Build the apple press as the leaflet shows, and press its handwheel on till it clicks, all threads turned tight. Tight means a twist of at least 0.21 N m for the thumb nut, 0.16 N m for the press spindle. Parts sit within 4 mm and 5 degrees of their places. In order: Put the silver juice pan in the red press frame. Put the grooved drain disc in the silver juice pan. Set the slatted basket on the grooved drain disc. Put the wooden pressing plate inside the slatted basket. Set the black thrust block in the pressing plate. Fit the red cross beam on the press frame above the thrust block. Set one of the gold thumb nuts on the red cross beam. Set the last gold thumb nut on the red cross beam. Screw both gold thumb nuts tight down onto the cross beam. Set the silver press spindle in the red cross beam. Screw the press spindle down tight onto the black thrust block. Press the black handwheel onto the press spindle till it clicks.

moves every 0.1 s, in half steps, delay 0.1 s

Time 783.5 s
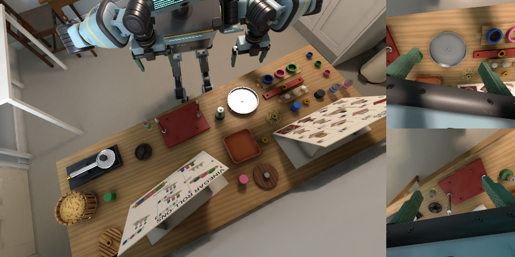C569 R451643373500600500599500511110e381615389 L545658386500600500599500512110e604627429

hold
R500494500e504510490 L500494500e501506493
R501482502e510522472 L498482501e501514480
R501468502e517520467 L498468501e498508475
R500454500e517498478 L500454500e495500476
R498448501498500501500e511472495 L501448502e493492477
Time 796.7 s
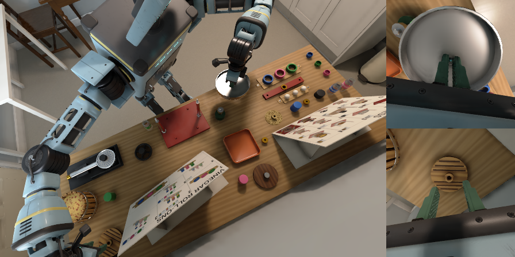C569 R392690205500600501599501486044e367636278 L532681374500600500538500593009e563630444

R501544493
R502522499
hold
R502500499
R502500499
hold
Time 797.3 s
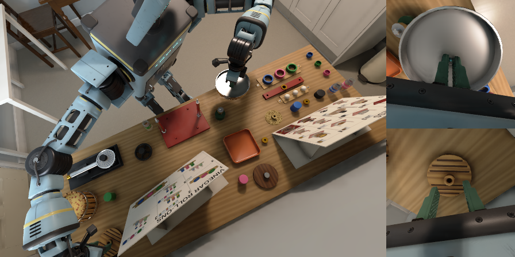C569 R392696205500600500599500486044e368637277 L532681374500600500538500593009e563630444

hold
hold
R501500502
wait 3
R497508497500514500500
R494518496500526500500
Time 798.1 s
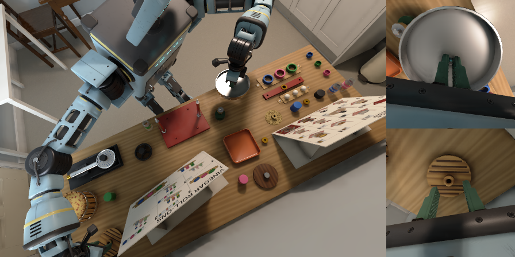C569 R393696205500600500599500485044e368637277 L532681374500600500538500593009e563630444

R494528496500532500500
R491536495500534500500
R494542496500522500500
R499542498
R500536500
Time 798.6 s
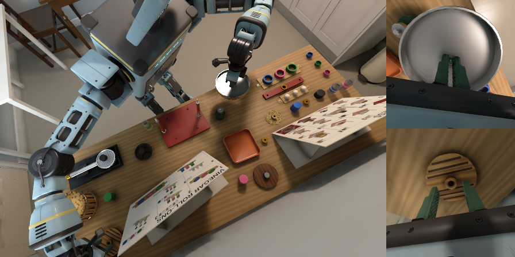C569 R391705204500600500592500461044e370639276 L532681374500600500538500593009e563630444

R498526501
R500514500
hold
R500500500
hold
hold
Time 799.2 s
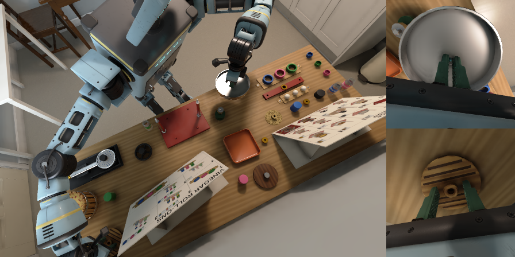C569 R391710204500600500592500461044e371640276 L532681374500600500538500593009e563630444

hold
R500500500500500500460
R500500500500500500460
R500500500500500500463
hold
hold
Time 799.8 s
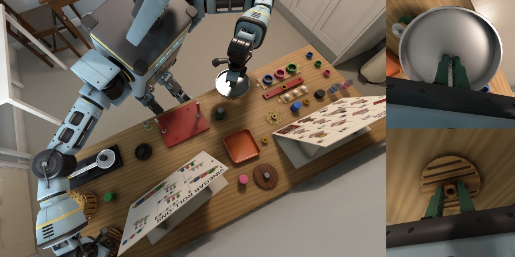C569 R391710204500600500592500461025e371640276 L532681374500600500538500593009e563630444

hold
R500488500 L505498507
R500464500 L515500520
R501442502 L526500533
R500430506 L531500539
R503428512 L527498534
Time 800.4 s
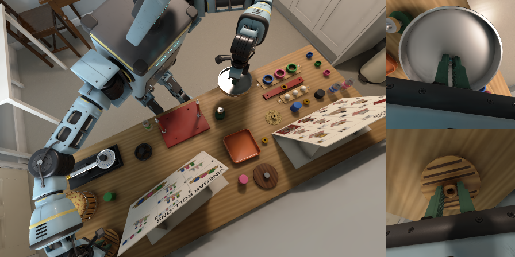C569 R391699204500600500592500461025e368638277 L537681380500600500538500593009e564631452

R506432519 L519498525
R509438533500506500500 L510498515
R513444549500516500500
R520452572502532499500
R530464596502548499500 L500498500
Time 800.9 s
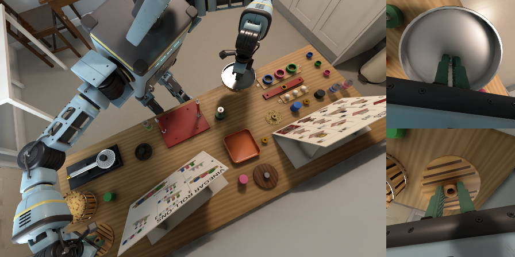C569 R394684213500600499588500453024e361636281 L539681384500600500538500593009e564631457

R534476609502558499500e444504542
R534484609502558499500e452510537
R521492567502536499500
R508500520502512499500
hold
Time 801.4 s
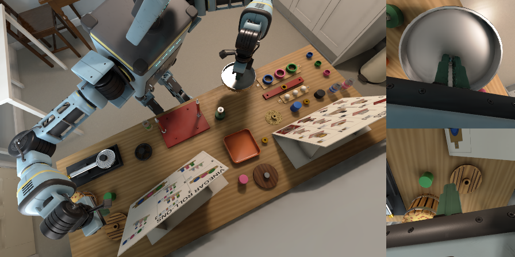C569 R401678236499600499561499421000e349637291 L539681384500600500538500593009e564631457

hold
hold
R496504491500516500540
R493510477500536500540
R489516463500554500540
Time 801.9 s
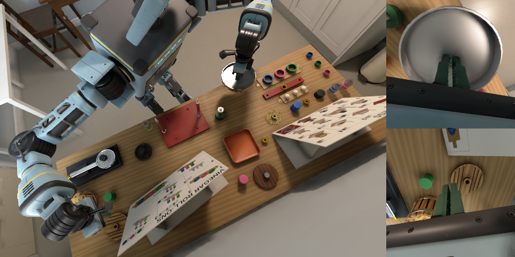C569 R401679235499600500554500416011e349637290 L539681384500600500538500593009e564631457

R488520455500568500500
R488526453499574498500
R486530454499572498500
R487540462500552500500
R492548471500528500500
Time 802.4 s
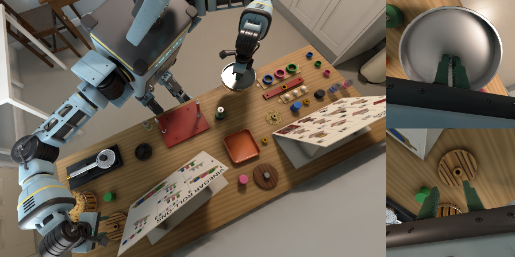C569 R397686223500600500494500400044e354636286 L539681384500600500538500593009e564631457

R495546483
R497536493498502501500
R499518498
hold
hold
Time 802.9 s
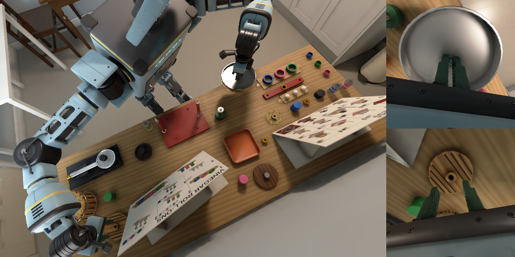C569 R396696219500600500486500401044e356636285 L539681384500600500538500593009e564631457

R500500500
hold
R500512500
R500534500
R500548500
R500552500
R500546500
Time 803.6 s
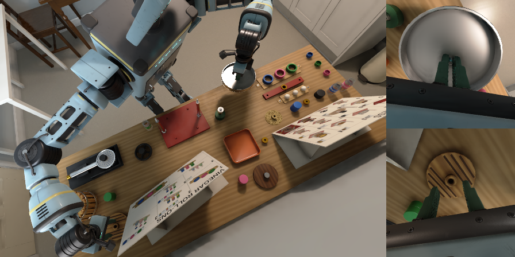C569 R396702219500600500486500401044e357637284 L539681384500600500538500593009e564631457

R500536500
R500522500
R500510500
hold
hold
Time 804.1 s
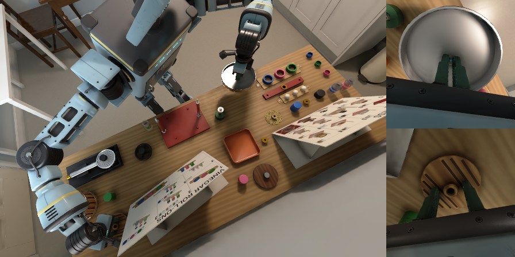C569 R396710219500600500486500401044e358637283 L539681384500600500538500593009e564631457

R500500500500500500460
R500500500500500500460
R500500500500500500465
hold
R500494500
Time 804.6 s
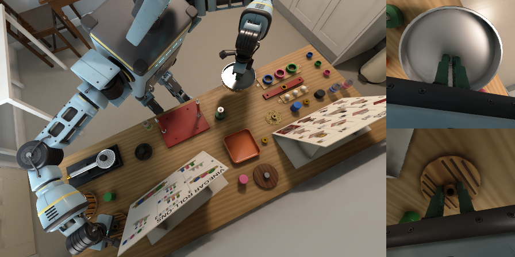C569 R396710219500600500486500401024e358637283 L539681384500600500538500593009e564631457

R500474500
R500450500
R500434500
R498428501
R498426501
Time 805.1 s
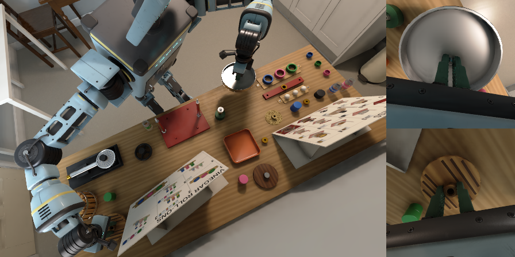C569 R396699219500600500486500401023e356636285 L539681384500600500538500593009e564631457

R500428500
R502426499
R503426501
R506428509
R511432517
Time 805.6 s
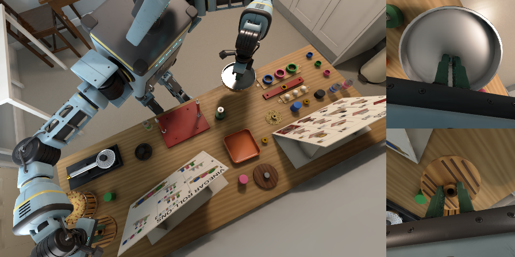C569 R397678220500600500486500401023e357635284 L539681384500600500538500593009e564631457

R524442531e500502500
R537454548e496504502
R554478569e491506506 Le498500501
R568500589502502499500
R573516595
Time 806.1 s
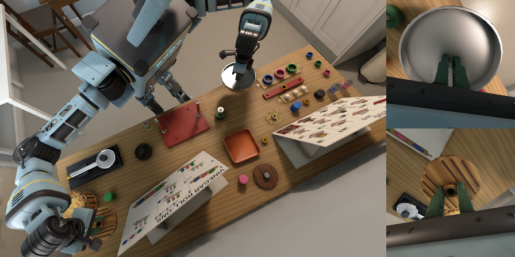C569 R405667231500600499486499401023e356635285 L539681384500600500538500593009e564631457

R577524598502502499500
R577526598
R577528598502502499500
R577528598502504499500
R576526597
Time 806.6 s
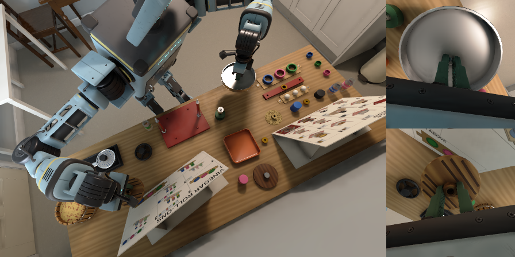C569 R428673260499600499483499401023e358635283 L539681384500600500538500593009e564631457

R568522587502502499500
R557520572
R541516554e533496480
R527510534e523494487
R513504516e510498494
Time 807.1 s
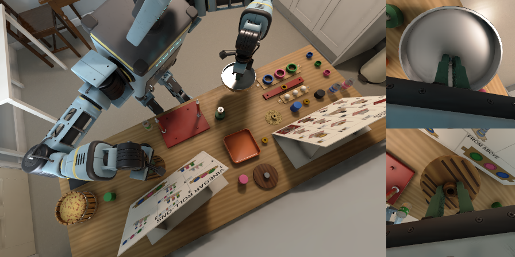C569 R443678278500600500482500402023e367635278 L539681384500600500538500593009e564631457

Re503502497
hold
hold
R500500500
hold
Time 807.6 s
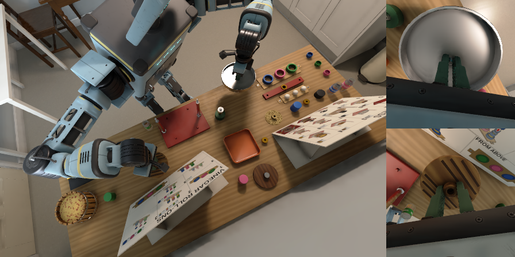C569 R444679280500600500482500402023e369635277 L539681384500600500538500593009e564631457

B500501497
B500502489
B501505478
B501508466
B502510456
B502512447
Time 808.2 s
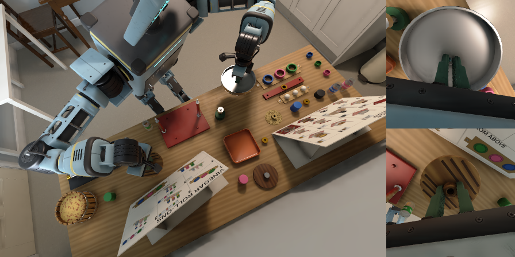C569 R435679281500600500474500403023e358635286 L538681377500600500545500589009e570631445

B502514439
B503516432
B503517427
B503517425
B504517424
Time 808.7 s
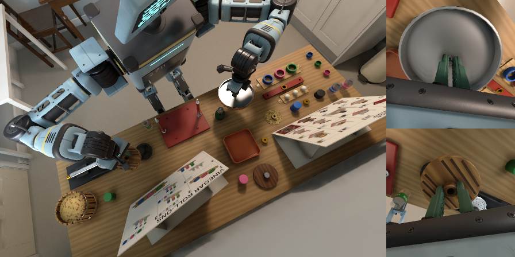C569 R409679290500600500450500413023e334635315 L533681356500600500566500575009e580631413

B504517425
B503516428
B503515432
B502514439
B502512447
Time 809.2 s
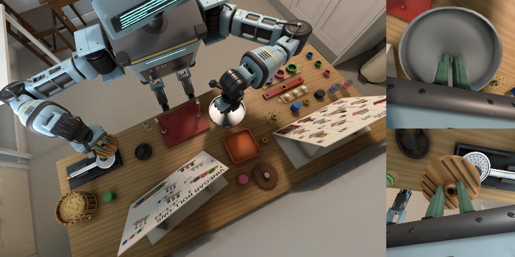C569 R385679304500600500430500429023e320635344 L522681337500600500583500556009e582631384

B502510456
B501508466
B501505477
B500502489
hold
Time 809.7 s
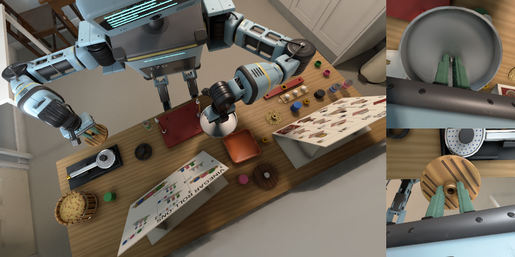C569 R373679316500600500420500440023e315635365 L513681327500600500591500542009e580631364

hold
hold
hold
L476500488
L447502476
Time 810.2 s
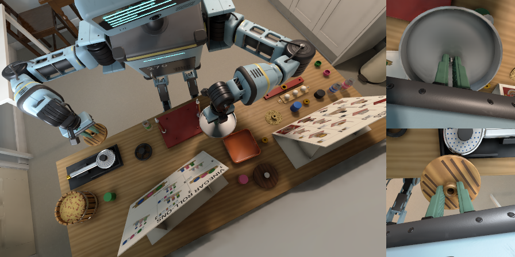C569 R372679316500600500419500441023e315635366 L512681327500600500591500542009e580631364

L419506464
L397508460
L391508471e408498434
L396508493e416496448
L408506533e434498464
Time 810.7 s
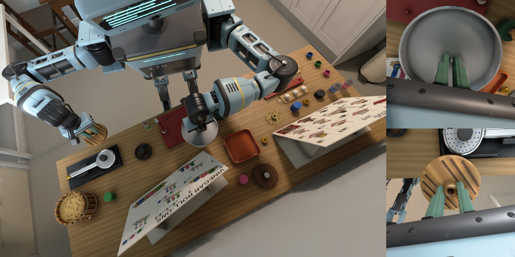C569 R372679316500600500419500441023e315635366 L489683319500600501591499542009e560632347

L423510570e452502476
L442526586e465512484
L458546584e469522487
L473562556500498500500e479532491
L486572529e487542494
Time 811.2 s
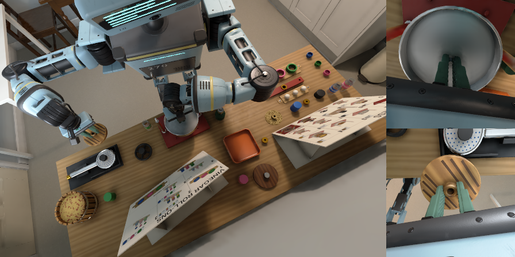C569 R372679317500600500419500441023e315635366 L470690335500600499591500542009e547634340

L494562513e495536498
L500540504e500524500
L500518500e503510501
hold
hold
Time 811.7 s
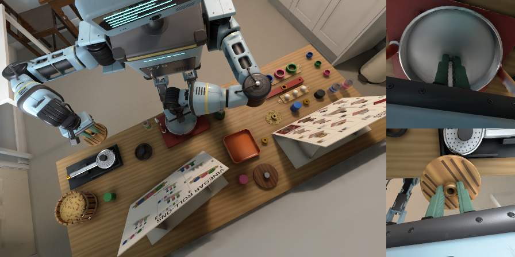C569 R372679316500600500419500441023e315635366 L468704339500600500591500542009e545642340

hold
L500500500
L500502500
L500504500
L502506499
L501508497
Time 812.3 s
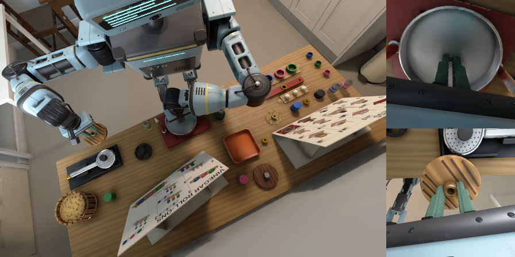C569 R372679316500600500419500441023e315635366 L468704339500600500591500543009e544642340

L499508498
L500508500
L500510500
L500510500
L500510500
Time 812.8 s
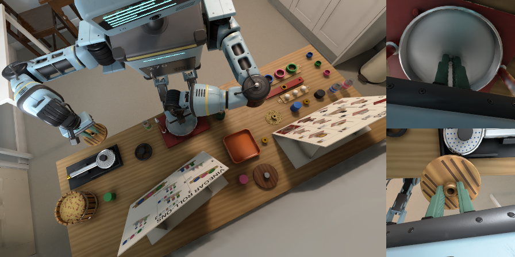C569 R372679316500600500419500441023e315635366 L468707339500600500591500543009e545644340

L500510500
L500506500
hold
hold
L500498500
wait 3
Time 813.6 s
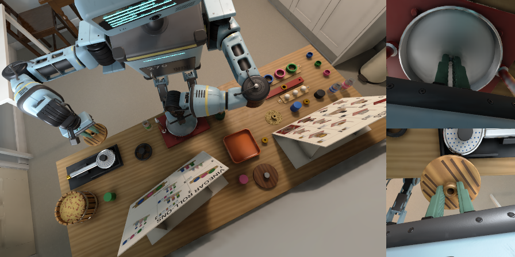C569 R372679316500600500419500441023e315635366 L468708339500600500591500542009e544645340

L500500500500500500534
hold
hold
hold
hold
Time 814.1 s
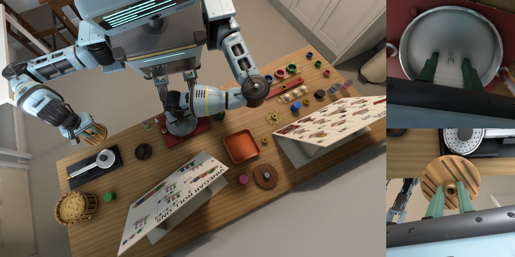C569 R372679316500600500419500441023e315635366 L468708339500600500591500542043e544645340

hold
R510496503 L500492500
R533488508 L500470500
R564478515 L506446498
R593470523 L517420489
R613464528 L537412474
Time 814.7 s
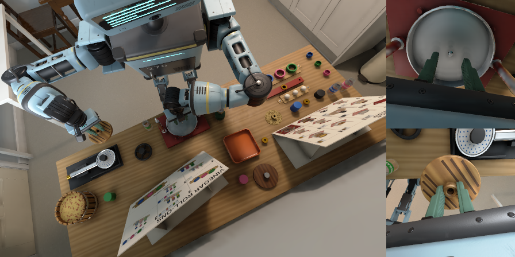C569 R382675319500600500419500441023e317634360 L469700338500600500591500542043e545642340

R618462530e566472402 L562434456
R620462529 L582460441
R622462528 L596482433500502500500
R620462529 L601496429e567494542
R618460530 L601502429500502500500
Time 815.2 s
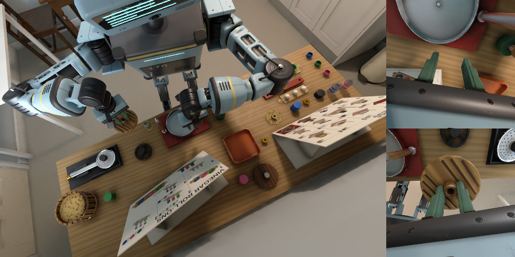C569 R418664327499600500419499441023e344625329 L492687322500600500591500542043e564633349

R620462529 L601500429500502500500
R622462528e625452452 L603502428
R620464529502498499500 L603500428499502498500
R618468530 L601500429
R608482527 L601500429499502498500
